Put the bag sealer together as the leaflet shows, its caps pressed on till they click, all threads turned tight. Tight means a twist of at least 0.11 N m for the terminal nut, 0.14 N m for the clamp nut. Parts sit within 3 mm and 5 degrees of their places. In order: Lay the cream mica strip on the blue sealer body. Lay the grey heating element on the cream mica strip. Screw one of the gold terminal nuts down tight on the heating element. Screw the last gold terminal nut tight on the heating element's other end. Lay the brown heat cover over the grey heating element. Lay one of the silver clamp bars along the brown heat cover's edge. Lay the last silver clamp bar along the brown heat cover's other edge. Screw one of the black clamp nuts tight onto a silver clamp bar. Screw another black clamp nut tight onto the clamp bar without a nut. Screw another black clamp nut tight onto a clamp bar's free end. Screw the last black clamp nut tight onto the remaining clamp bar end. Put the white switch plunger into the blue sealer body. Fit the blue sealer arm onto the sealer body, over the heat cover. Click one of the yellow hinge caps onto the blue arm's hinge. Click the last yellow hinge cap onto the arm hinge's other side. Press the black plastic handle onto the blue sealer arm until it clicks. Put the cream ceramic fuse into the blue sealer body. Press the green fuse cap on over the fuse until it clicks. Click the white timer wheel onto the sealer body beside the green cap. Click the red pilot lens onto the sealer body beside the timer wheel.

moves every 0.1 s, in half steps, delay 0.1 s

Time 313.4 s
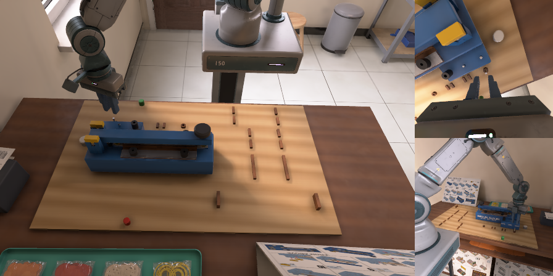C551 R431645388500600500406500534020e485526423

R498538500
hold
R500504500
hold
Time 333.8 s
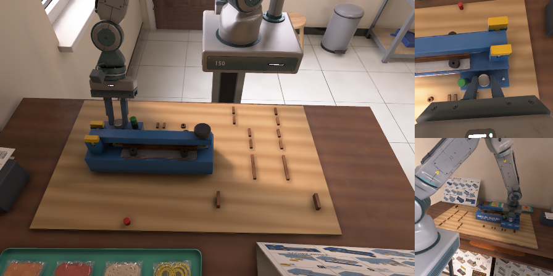C551 R439644375499590457400499499027e471522446

hold
R500506500
R500510500
R500514500
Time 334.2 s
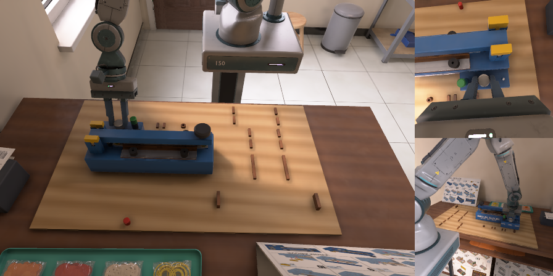C551 R439644375499590457400499499027e471523446

R500516500
hold
hold
R500510500
R500506500
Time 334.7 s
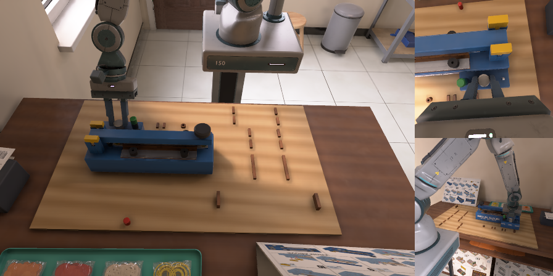C551 R439644375499590457400499499027e471523446

R500502498e506498492
R500498498e508498492
Re506498494
hold
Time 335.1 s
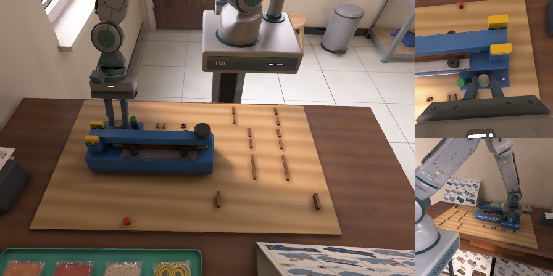C551 R439644375499590457400499499027e472522445

hold
hold
R500498500500500500510
R500498500500500500509
R500498500
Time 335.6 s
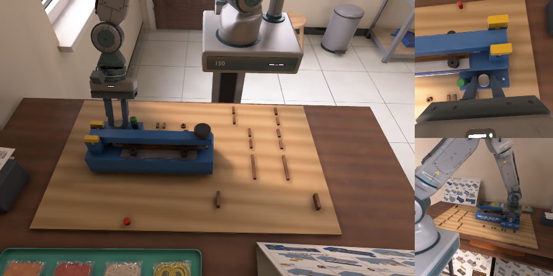C551 R439644375499590457400499499037e472522445

hold
R500488500
R500466500
R502442498
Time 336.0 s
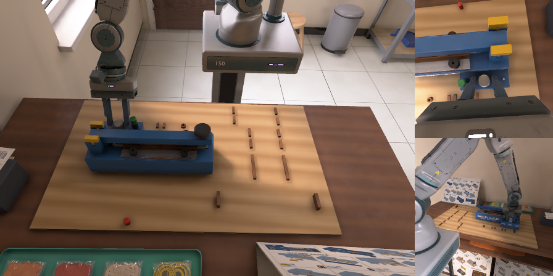C551 R439642375499590457400499499036e474520445

R502426492
R507424472504500500493
R513430447508500498500
R520454417514500499500
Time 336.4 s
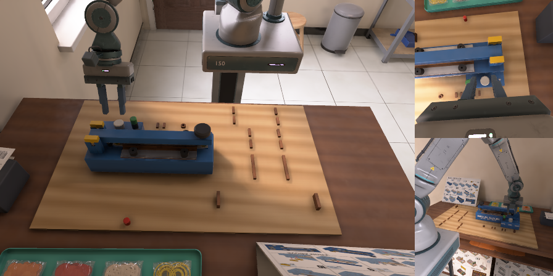C551 R440627372499591459400499500029e485514443

R523484395516500501500
R525518383518500501500
R527542383518500499500
R527554387518500501500
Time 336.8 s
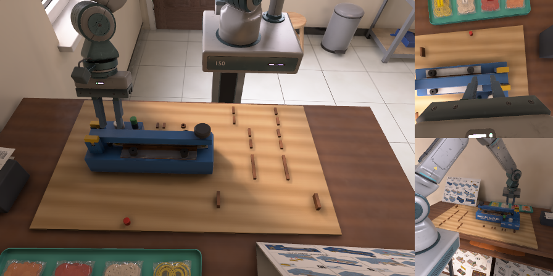C551 R445626350500595470400500499029e490524424

R525560389518500501500
R527562389516500501500
R525562389516500501500
R523556397514500501500
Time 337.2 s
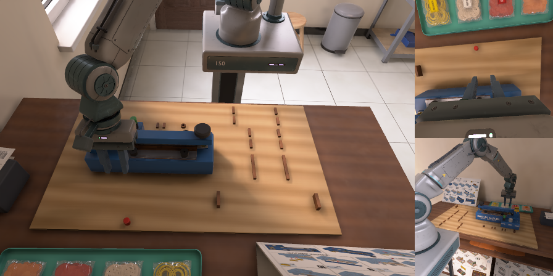C551 R452638326500598483400500499029e492546402

R518550415512500501500
R513548443506500500500
R507548472502500500500
R500536492
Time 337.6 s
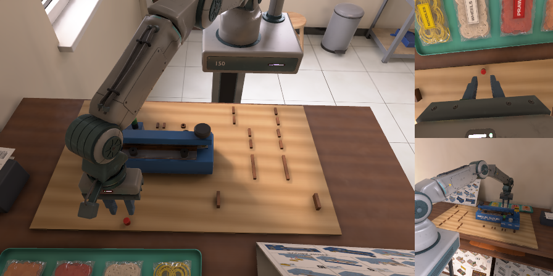C551 R456649311500600491400500499029e493569393

R498516498
hold
hold
hold
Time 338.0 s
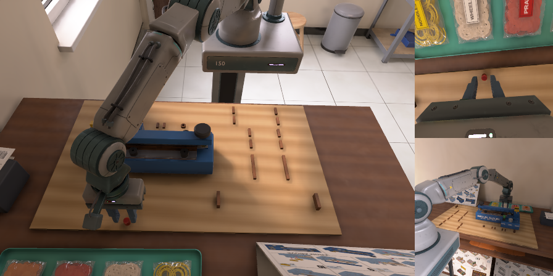C551 R456653310500600491400500499029e492571392

R500512500
R500522500
R498524500
R498516500
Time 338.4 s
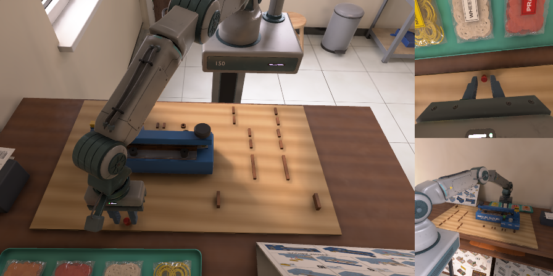C551 R455656310500600490400500499029e492573392

R500510500
hold
hold
hold
R500498502500500500478
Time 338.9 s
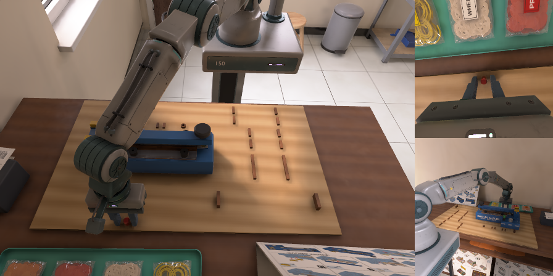C551 R455657310500600490400500499029e492574392

hold
R500500500
hold
R500490502
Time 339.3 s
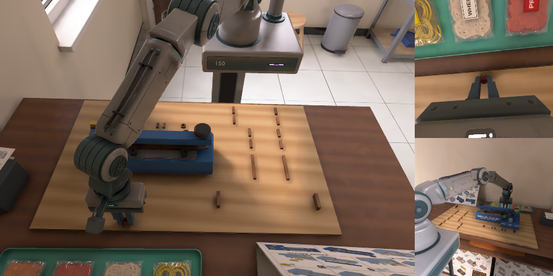C551 R455657310500600490400500499014e492574392

R498472504
R491454520
R482444547
R470432575
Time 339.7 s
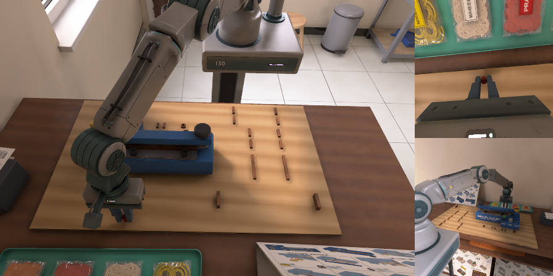C551 R454651313500600490400500499014e492563395

R464424590
R461422596
R461422598
R461426598e501416562
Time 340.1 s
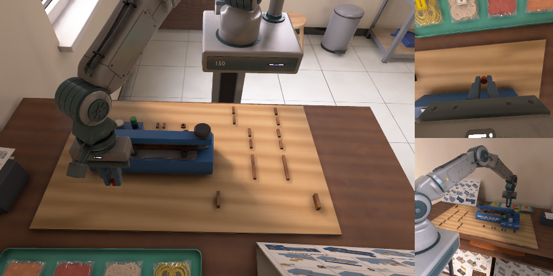C551 R446635332500599490400500499014e490540408

R462434594
R461454596
R457478606
R457500606
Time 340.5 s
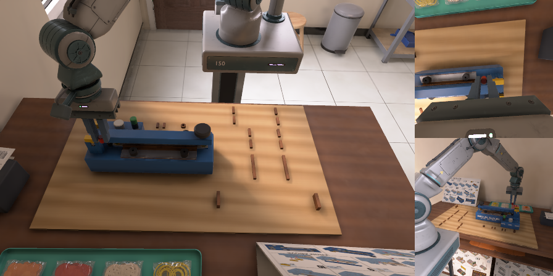C551 R438624352500600490400500499014e489527420

R462512594
R468534577
R477562557
R484576539
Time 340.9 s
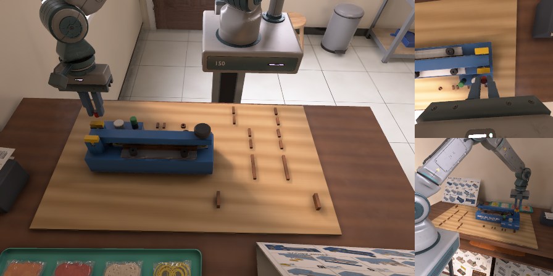C551 R430628371500600490400500499014e484524427

R489566524
R493542514
R500520506
hold
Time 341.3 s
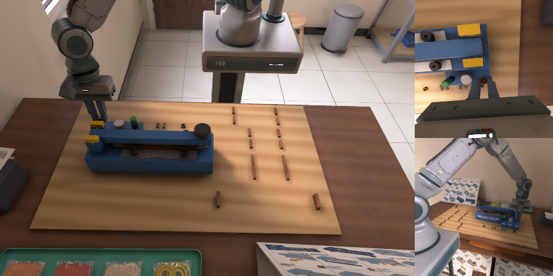C551 R428640375500600491400500499014e481528426

hold
hold
hold
R500504498
R498508498
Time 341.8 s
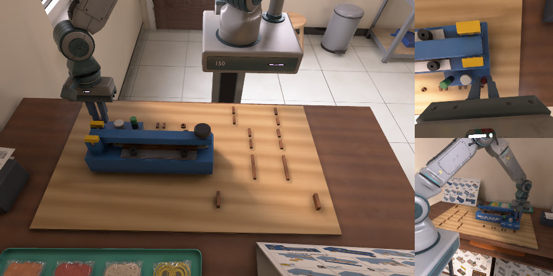C551 R428641375500600491400500499014e481528426

R500510498
R500510500
R500508500
R500510500
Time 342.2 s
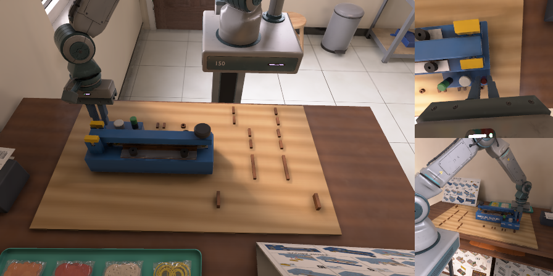C551 R428643375500600491400500499014e480529425

R500512500
R500510500
R500506500
hold
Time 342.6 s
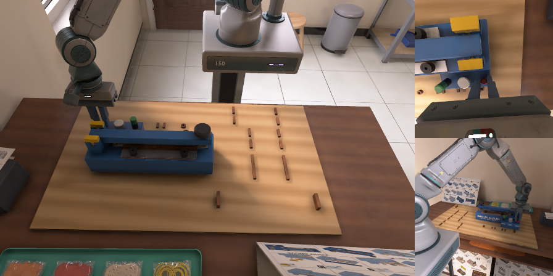C551 R428645375500600491400500499014e479530425

hold
R500506500
R500510500
R500514500
R500516500
hold
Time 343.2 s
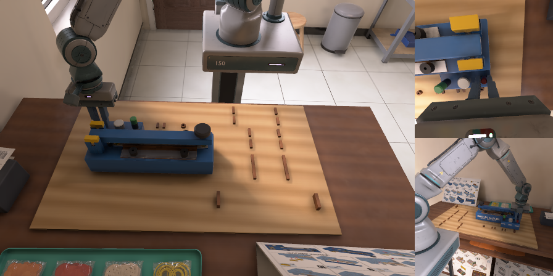C551 R428645375500600490400500499014e479530425

hold
R500510500
R500506500
R500502500
R500498500
hold
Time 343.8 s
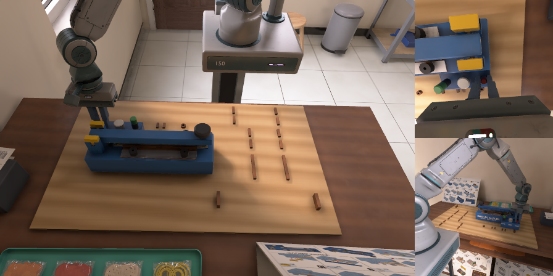C551 R428645375500600491400500499014e479530425

hold
R500496498500500500510
R500496498500500500509
hold
hold
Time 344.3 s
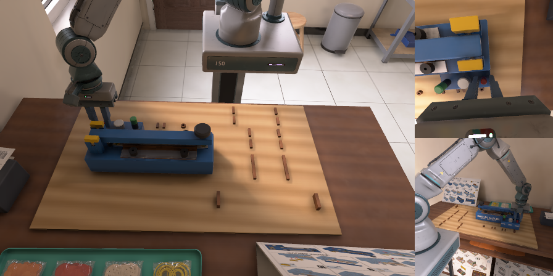C551 R428644375500600490400500499023e479530425

R500490502
R500468502
R506440508
R515412517504500500500
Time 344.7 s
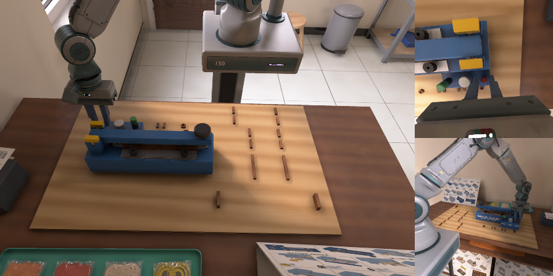C551 R428640375500600490400500499023e481526427

R527396529506500500540
R532386538508500500540
R534384544508500500539
R534388544508500498500
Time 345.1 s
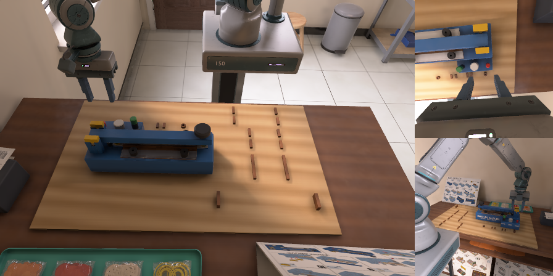C551 R433618382499600494400499499070e493514436

R530406537508500498500
R523430527506502498500
R513456517
R506480506502500500500
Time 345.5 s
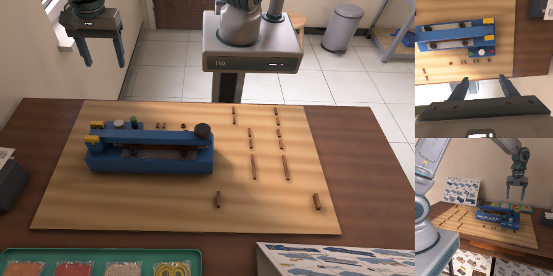C551 R439600389500600498400500500070e500507444

hold
hold
hold
hold
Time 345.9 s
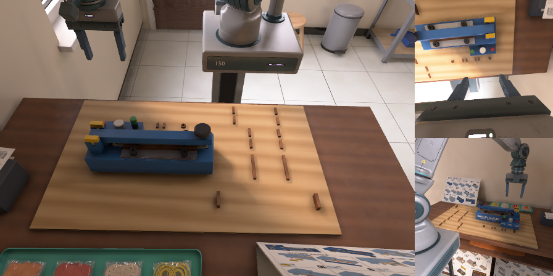C551 R439599389499600499400499500070e500507444

hold
hold
hold
hold
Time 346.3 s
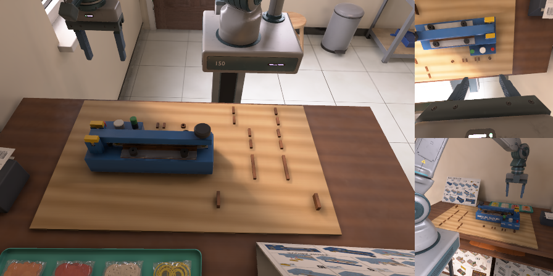C551 R439599389499600499400499500070e500507444

hold
hold
hold
hold
